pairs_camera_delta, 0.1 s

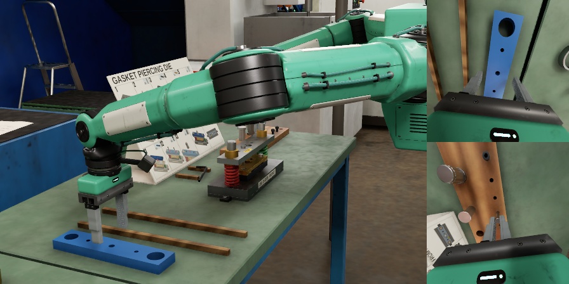R 148 -43 1823, 3 96 26, 90 9 -42, 10. L -204 172 1124, 4 96 27, -47 26 -84, 70. Base. Camera 513, -3 -96 -26

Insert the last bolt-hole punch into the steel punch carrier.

R: position x=+0 y=-9 z=-2 rotation rx=+0.0 ry=+0.0 rz=+0.1 grip=-10 | L: position x=+0 y=+0 z=+0
